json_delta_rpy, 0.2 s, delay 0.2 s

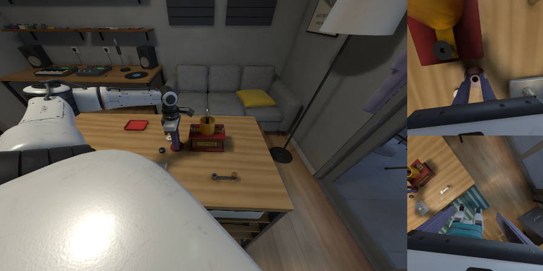R 370 -40 435, 0 0 -100, 0 -100 0, 128. L 353 498 22, 0 0 -100, -70 -72 0, 27. Base. Head 47 42. Camera 127 61 508, 51 54 -67, 73 -68 0

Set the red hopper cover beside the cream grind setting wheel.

{"left": {"grip": 0.33}}
